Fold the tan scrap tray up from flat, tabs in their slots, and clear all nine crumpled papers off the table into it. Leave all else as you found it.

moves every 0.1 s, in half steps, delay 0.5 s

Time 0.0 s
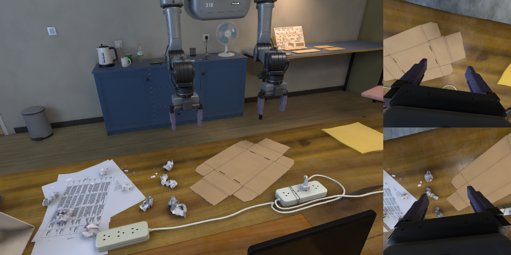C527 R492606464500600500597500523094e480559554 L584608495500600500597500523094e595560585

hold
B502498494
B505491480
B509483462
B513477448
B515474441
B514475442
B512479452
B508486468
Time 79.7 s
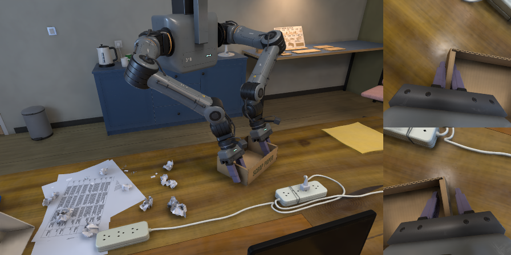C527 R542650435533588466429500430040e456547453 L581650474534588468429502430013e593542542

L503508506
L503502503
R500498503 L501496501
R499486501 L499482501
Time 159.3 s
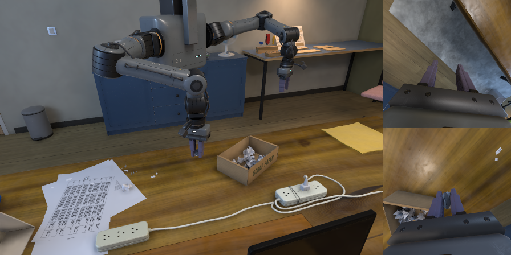C527 R504630448500600500408500540020e433536447 L628613582500600500435500424045e609524650

R592506506500522500500
R586514503499522499500
R561532496499516499500
R523558484
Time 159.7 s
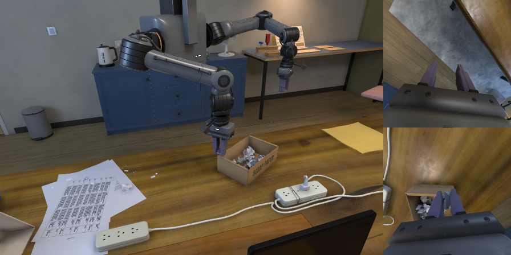C527 R526629449500600500417500556020e455531447 L628613582500600500435500424045e609524650

R495572480500502500500
R487570479
R491552484
R498524491
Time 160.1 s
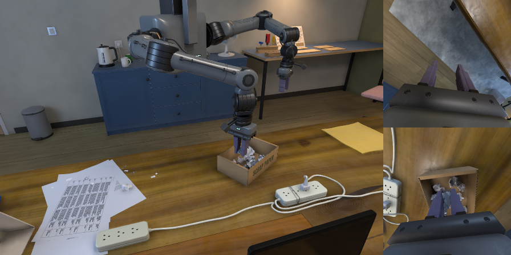C527 R545631450500600500427500569020e475535453 L628613582500600500435500424045e609524650

hold
hold
hold
R499500501500500500534
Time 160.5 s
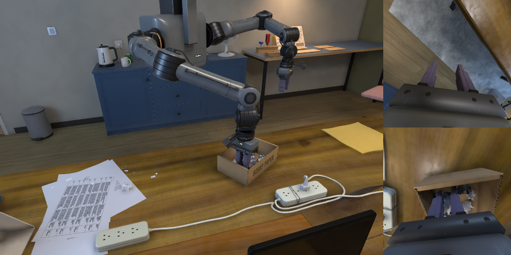C527 R545645446500600500429500570020e480543455 L628613582500600500435500424045e609524650

hold
R500498500
hold
hold
hold
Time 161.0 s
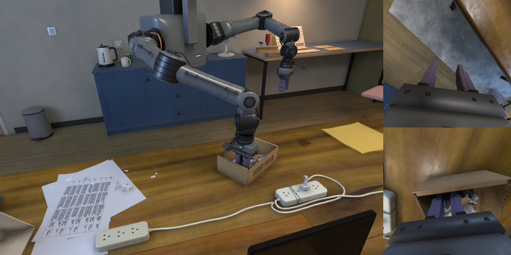C527 R545647445500600500429500570020e480545456 L628613582500600500435500424045e609524650

hold
hold
R500496500
R500490500
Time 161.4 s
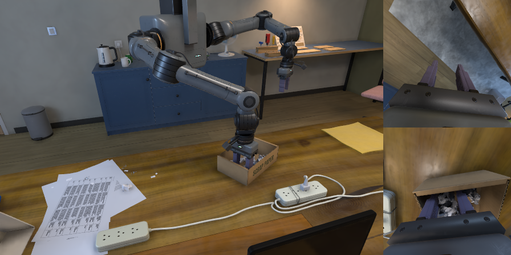C527 R545647445500600500429500570051e480545456 L628613582500600500435500424045e609524650

R503470506
R509444516e497462497
R498428518
R477428513
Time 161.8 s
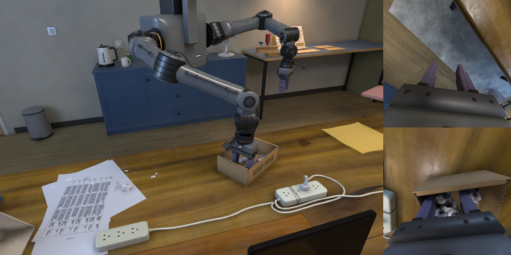C527 R545647445500600500429500570054e480545456 L628613582500600500435500424045e609524650

R445448498e443450479
R417476483e423460475
R399496475501502501500e407480474
R398502473
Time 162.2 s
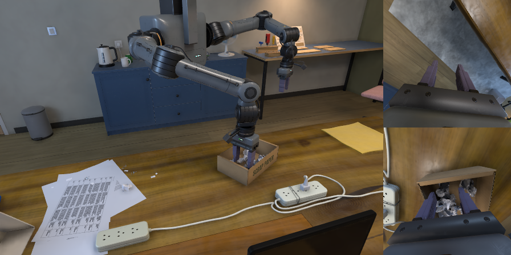C527 R546638447500600500429500570054e479540455 L628613582500600500435500424045e609524650

R396506478
R396508480
R396512483
R396512486500502500500
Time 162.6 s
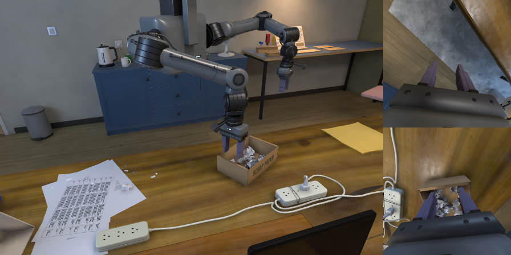C527 R532628446500600500429500570054e467531450 L628613582500600500435500424045e609525650

R394514487
R394514490
R396514489
R396514486
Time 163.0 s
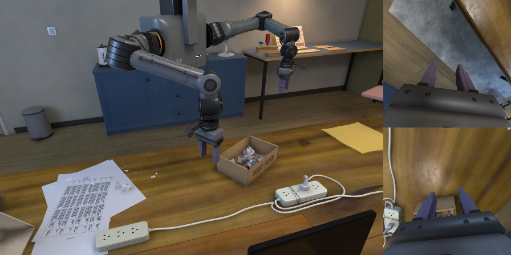C527 R509630441500600500429500571054e446530447 L628613582500600500435500424045e609525650

R396514489500502500500
R396514489
R396514489
R396514489
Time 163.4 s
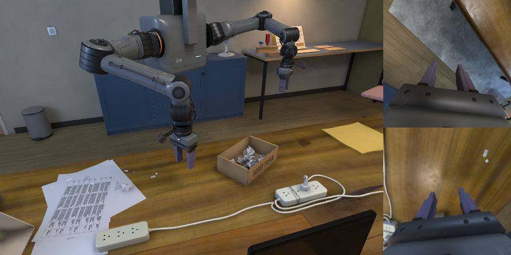C527 R486633438500600500430500571054e423533449 L628613582500600500435500424045e609525650

R396518489501502501500
R397524487
R406528488
R418530490
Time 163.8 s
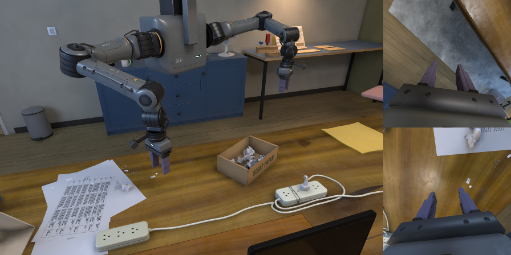C527 R463636435501600500430501572054e403536456 L628613582500600500435500424045e609525650

R442524493
R473510497
hold
hold
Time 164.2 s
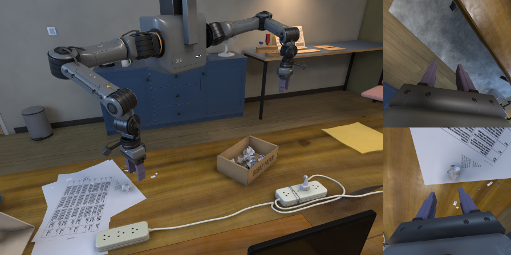C527 R441640433500600501431500572054e387539467 L628613582500600500435500424045e609525650

hold
R500518500500500500522
R500534497
R500540500
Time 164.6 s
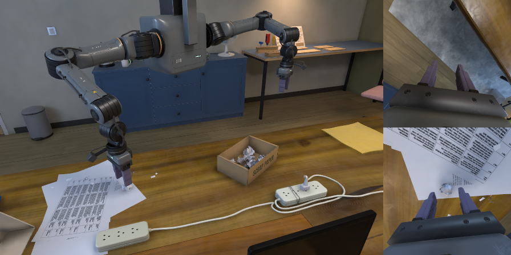C527 R431644432500600500431500572054e381541473 L628613582500600500435500424045e609525650

R501536499
R499522499
hold
R500500500
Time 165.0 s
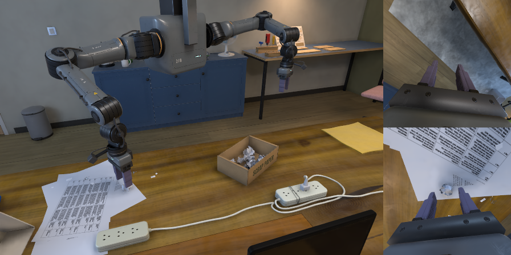C527 R431647432500600501431500572054e382541472 L628613582500600500435500424045e609525650

hold
hold
hold
R500500500500500500460
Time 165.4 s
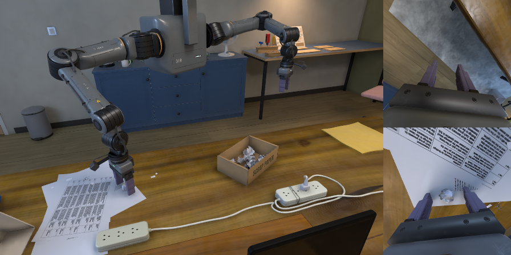C527 R431653431500600500431500572076e384541470 L628613582500600500435500424045e609525650

R500500500500500500460
R500500500500500500460
hold
R500500500500500500460
R500500500500500500460
R500500500500500500461
hold
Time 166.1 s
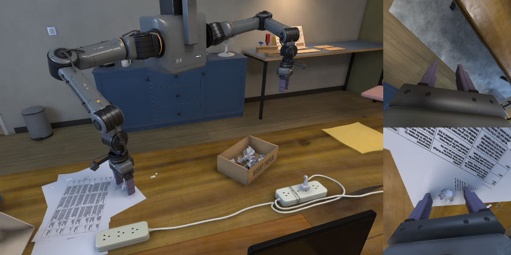C527 R431653431500600500431500572075e384541470 L628613582500600500435500424045e609525650

R500502503
R501494504
R508476506
R515450508500496500500
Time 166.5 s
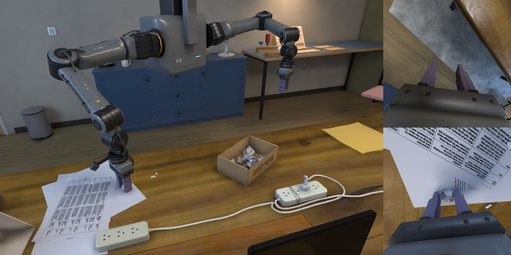C527 R431653431500600500431500572030e384541470 L628613582500600500435500424045e609525650

R503504503500500500500
L501500501
hold
hold
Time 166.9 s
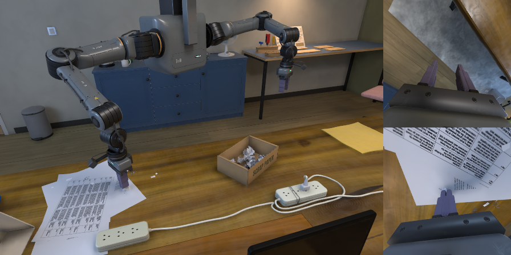C527 R430650431500600500431500572000e383541471 L628613582500600500435500424045e609525650

hold
hold
hold
hold
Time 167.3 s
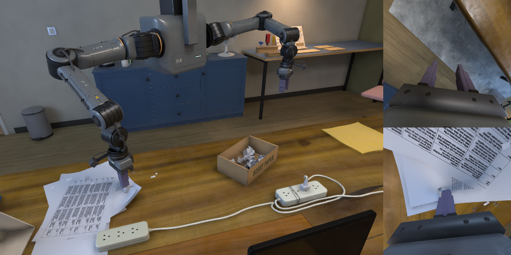C527 R431650431500600499431500572000e383541471 L628613582500600500435500424045e609525650

hold
hold
hold
hold
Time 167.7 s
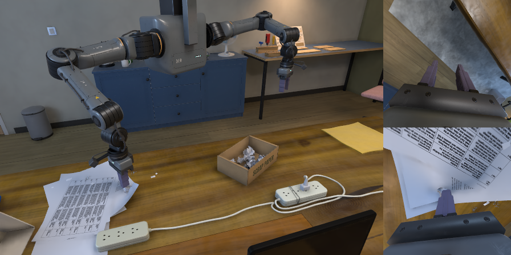C527 R431650431500600500431500572000e383541471 L628613582500600500435500424045e609525650

hold
hold
hold
hold
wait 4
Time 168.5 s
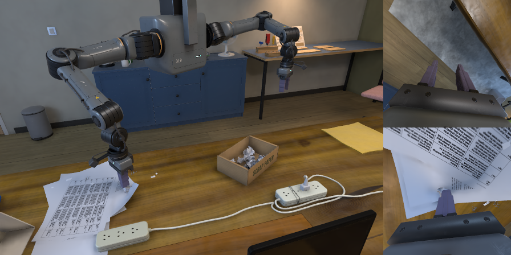C527 R431650431500600500431500572000e383541471 L628613582500600500435500424045e609525650

hold
hold
hold
hold
hold
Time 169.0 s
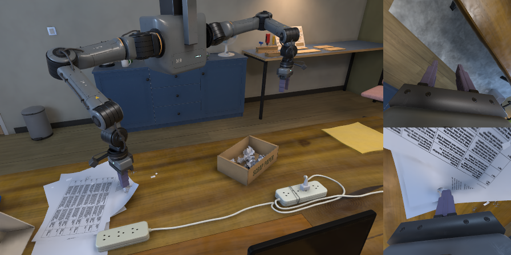C527 R431650431500600500431500572000e383541471 L628613582500600500435500424045e609525650

hold
hold
hold
hold
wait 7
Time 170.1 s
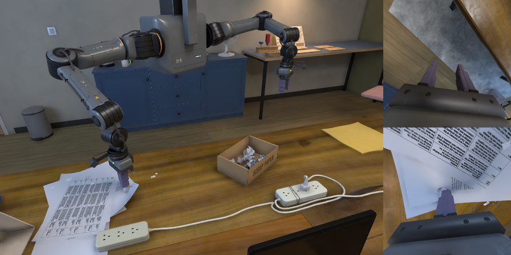C527 R431650431500600500431500572000e383541471 L628613582500600500435500424045e609525650

hold
hold
hold
hold
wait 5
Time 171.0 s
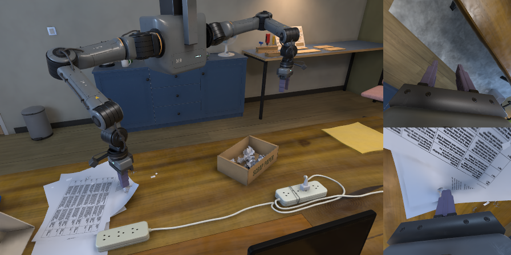C527 R431650431500600500431500572000e383541471 L628613582500600500435500424045e609525650

hold
R499490501
R499478501
R500472500501500499500
R499474499
R500484500501500501500
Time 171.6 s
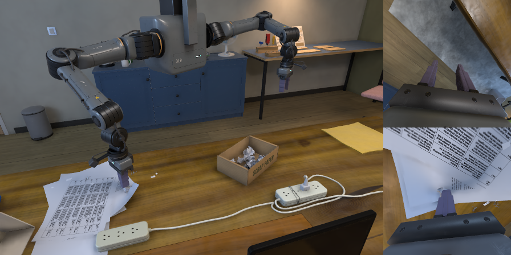C527 R431650431500600500431500572000e383541471 L628613582500600500435500424045e609525650

hold
hold
hold
hold
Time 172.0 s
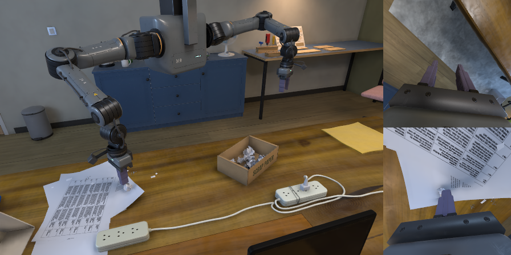C527 R430646431501600500431500573000e381540473 L628613582500600500435500424045e609525650

hold
R501500499500518500540
R501500499500538500540
R500500500500556500540
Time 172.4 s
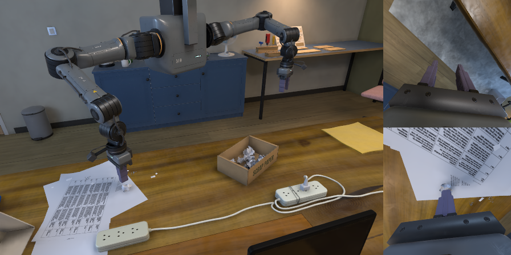C527 R431644431500600501431500572000e381540473 L628613582500600500435500424045e609525650

R500500500500570500540
R500500500500582500540
R500500500500588500540
R500500500500590500540
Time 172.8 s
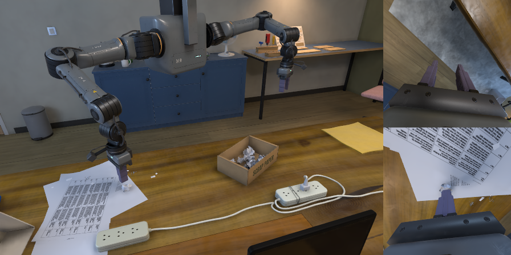C527 R431644431500600501435499576000e381540473 L628613582500600500435500424045e609525650

R500500500500586500536
R500500500500570500500
R500504500501550501500
R500520500501528501500
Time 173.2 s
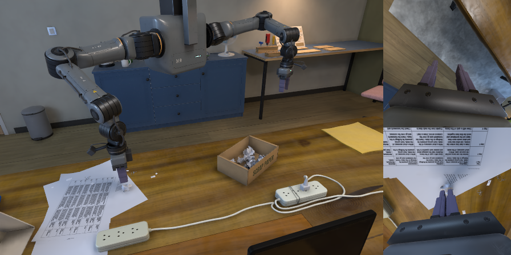C527 R431644431500600501481500598013e381540473 L628613582500600500435500424045e609525650

R503536500
R504542499
R504540499
R503524500
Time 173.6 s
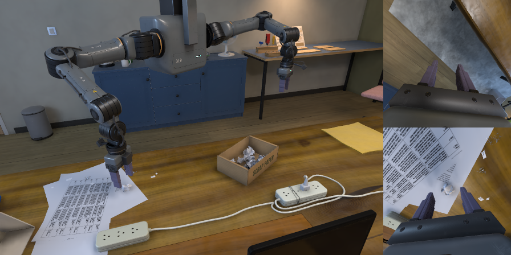C527 R431644431500600500541500591064e381540473 L628613582500600500435500424045e609525650

hold
R500500500
hold
R501500499499500499462
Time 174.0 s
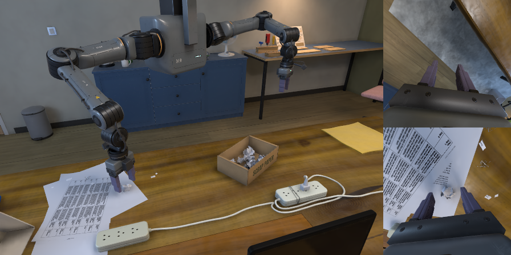C527 R431649431500600501552499585064e384540470 L628613582500600500435500424045e609525650

hold
R500500500500500500500
hold
R500500500
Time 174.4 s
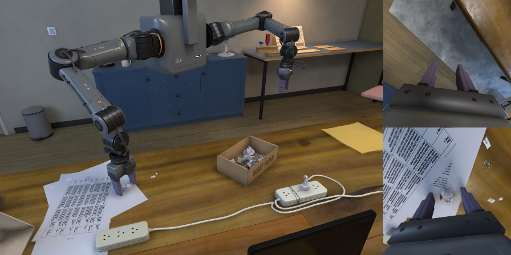C527 R431654431500600501552499585064e385541469 L628613582500600500435500424045e609525650

hold
hold
R500494500
R500484500
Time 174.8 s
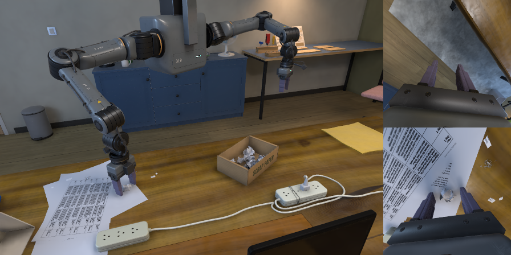C527 R431654431500600500552500585054e385541469 L628613582500600500435500424045e609525650

R500476500
R500474500
R500482500
hold
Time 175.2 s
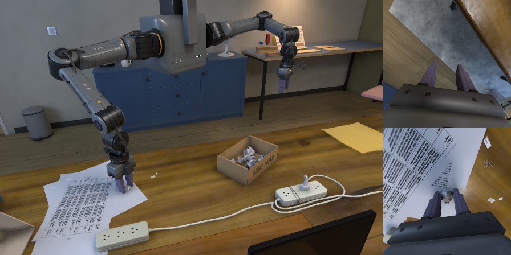C527 R431654431500600501552499585031e385541469 L628613582500600500435500424045e609525650

hold
hold
hold
hold
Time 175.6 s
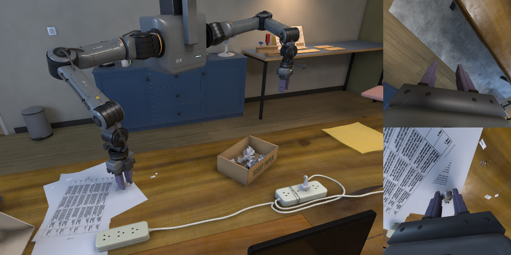C527 R431649431500600500552500585029e383540471 L628613582500600500435500424045e609525650

R497500500
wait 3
R514472504500500500493
R532446509500498500500
R563452516500496500500
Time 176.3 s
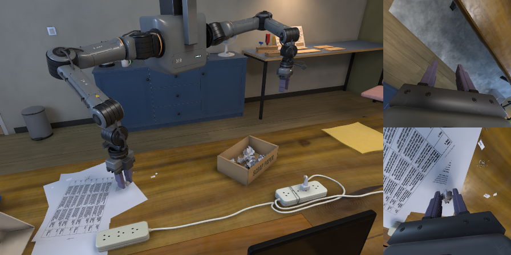C527 R431648431500600500552500585029e383540471 L628613582500600500435500424045e609525650

R589470525500492500504
R603480528500492500500
R605482530500492500500e562490449 Le499500501
R602484529501492499500
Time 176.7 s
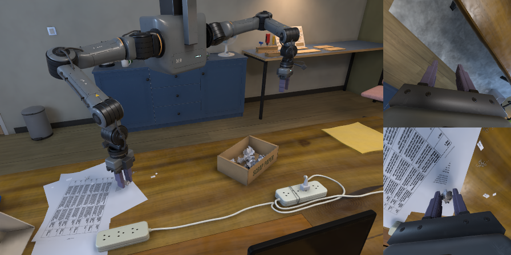C527 R432646432500600501552499585029e383540471 L628613582500600500435500424045e609525650

R602482527501492499500
R602486532501492501500
R603484531500492500500
R603484531501492499500
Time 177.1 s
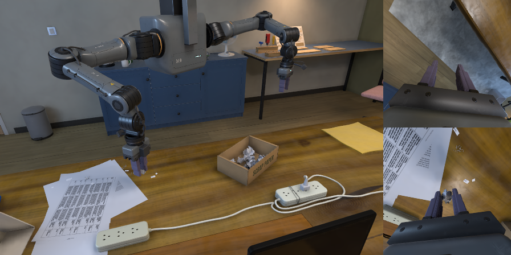C527 R450638436500600500548500588027e389539465 L628613582500600500435500424045e609525650

R602484529501492499500e594484470
R602484529500492500500
R603486528499492499500
R600490528500492500500
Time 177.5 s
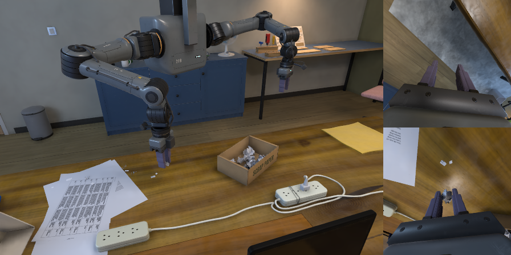C527 R472634443500600501543500590027e406537455 L628613582500600500435500424045e609525650

R598492528500492500500
R599494526500494500500e602492503
R596498526499494499500e600478510
R595498525499494499500e597480515
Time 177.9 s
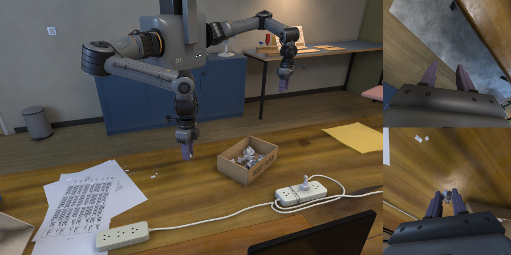C527 R495630450500600501537499593027e427534448 L628613582500600500435500424045e609524650

R594500523501492499500e595496522
R594506523501492499500e591506526
R585516523500494500500e585512529
R547540517
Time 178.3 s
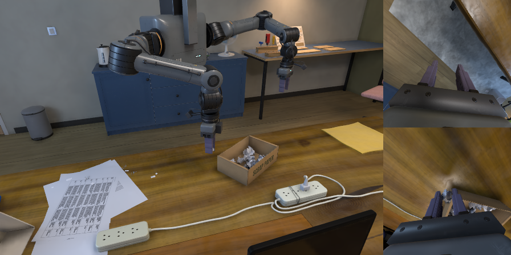C527 R514629455500600501532499595027e449533447 L628613582500600500435500424045e609524650

R510568508499498499500
R486578502
R484568501
R492540500
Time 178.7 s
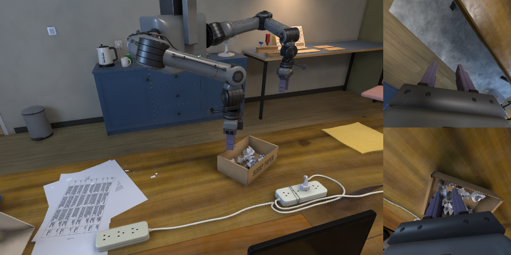C527 R537629461500600501527499596027e471532451 L628613582500600500435500424045e609525650

hold
R499502499
hold
R500500500
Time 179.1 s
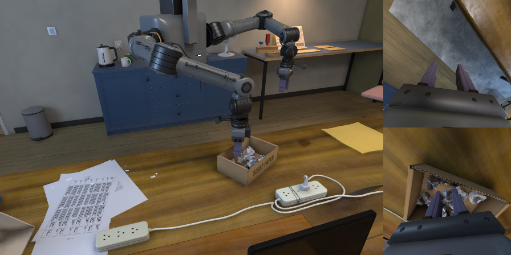C527 R543642464500600501525499597027e478539454 L628613582500600500435500424045e609524650

hold
R500498500500500500525
R500498500
R500496500
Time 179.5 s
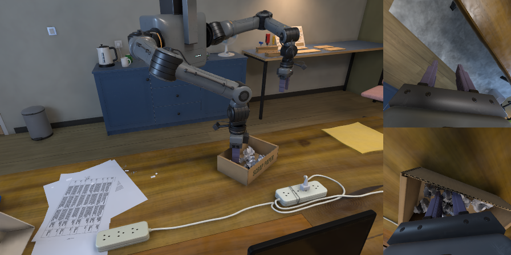C527 R542647464500600500525500597027e478542454 L628613582500600500435500424045e609524650

R500490500
R500480500
R500458500
R499436499
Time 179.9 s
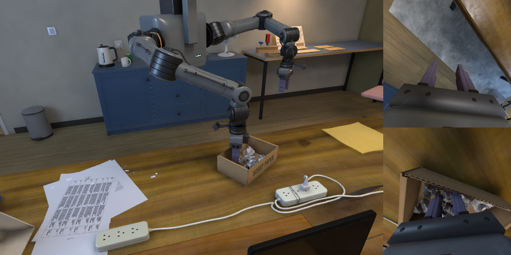C527 R542647464500600500525500597027e477542454 L628613582500600500435500424045e609524650

R503416497
R507406499e496430501
R519404497e509422510
R530408495e520424519
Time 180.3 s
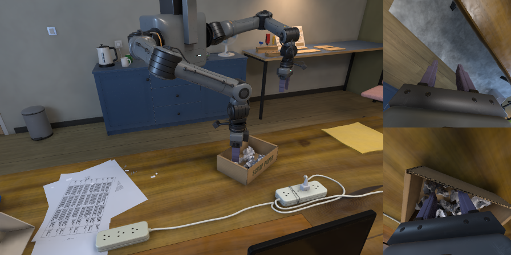C527 R542643464500600500525499597052e477541454 L628613582500600500435500424045e609524650

R534420496e522438521
R530436495e520458519
R517464498
hold
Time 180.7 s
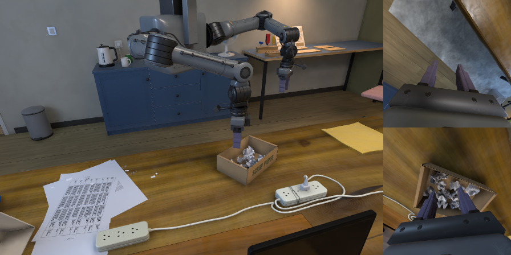C527 R543625463501600500525500597052e475530453 L628613582500600500435500424045e609524650

R500500500
hold
hold
hold
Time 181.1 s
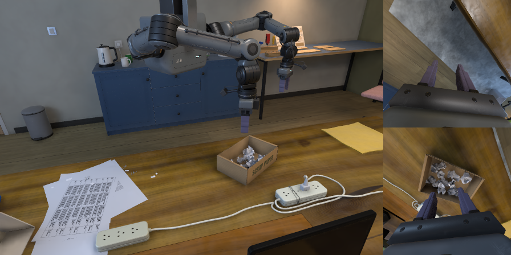C527 R549608462501600500525500597052e479517457 L628613582500600500435500424045e609525650

hold
hold
hold
hold
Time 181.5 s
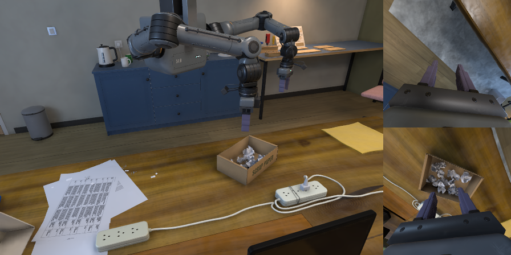C527 R549608462500600500525499597052e479516457 L628613582500600500435500424045e609525650

hold
hold
hold
hold
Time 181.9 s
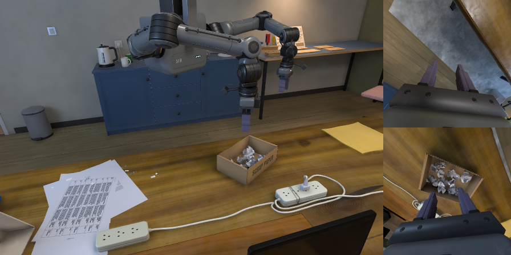C527 R549608462500600500525499597052e479516457 L628613582500600500435500424045e609525650

done
